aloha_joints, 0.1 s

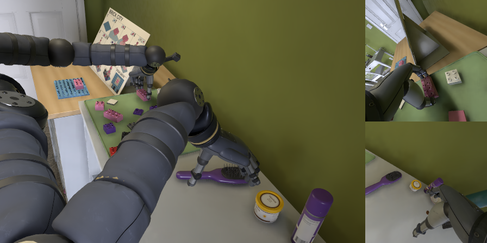R joints 67 109 -56 135 -108 73 -119, 370 -450 1051, 0 0 -100, 88 -48 0, 96, tips 15 -12 123, 21 106 124, 4 106 125, -13 107 122, -28 104 102. L joints 71 7 -69 51 30 -108 114, 667 161 877, 0 0 -100, -19 -98 0, 57, tips 15 -10 125, 24 -82 125, 6 -82 125, -10 -40 60, -21 -39 54. Torso joints 676. Base. Camera -37 -701 1492, 62 56 -56, 71 -70 9
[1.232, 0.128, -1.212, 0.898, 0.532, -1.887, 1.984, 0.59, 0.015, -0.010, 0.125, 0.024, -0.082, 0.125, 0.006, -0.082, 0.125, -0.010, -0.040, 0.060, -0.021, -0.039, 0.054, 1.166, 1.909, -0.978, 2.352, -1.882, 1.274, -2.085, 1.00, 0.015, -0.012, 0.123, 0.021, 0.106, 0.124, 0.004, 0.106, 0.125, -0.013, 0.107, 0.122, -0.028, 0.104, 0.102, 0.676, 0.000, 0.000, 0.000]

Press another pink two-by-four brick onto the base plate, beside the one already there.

[1.240, 0.142, -1.204, 0.932, 0.535, -1.915, 1.984, 0.44, 0.019, -0.053, 0.113, 0.022, -0.059, 0.121, 0.006, -0.060, 0.119, -0.010, -0.040, 0.058, -0.021, -0.040, 0.053, 1.167, 1.910, -0.978, 2.353, -1.881, 1.274, -2.085, 1.00, 0.015, -0.012, 0.123, 0.021, 0.106, 0.124, 0.004, 0.106, 0.125, -0.013, 0.107, 0.122, -0.028, 0.104, 0.102, 0.676, 0.000, 0.000, 0.000]
